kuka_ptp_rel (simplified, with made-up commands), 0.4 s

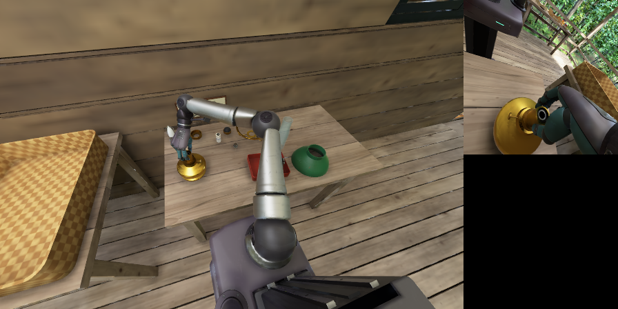R joints 19 74 80 67 -35 94 -100, 516 199 140, 0 1 -100, -84 54 1, 28, tips 13 24 124, 24 67 125, 6 68 125, -10 43 56, -22 42 51. Torso joints 591. Base. Head -17 52. Camera 15 132 729, 59 -18 -79, -29 -96 0

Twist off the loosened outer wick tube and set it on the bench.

PTP_REL {A1 -0.12, A2 -0.14, A3 -0.12, A4 0.09, A5 -0.14, A6 0.10, A7 -0.61}
GRIP(13.3)
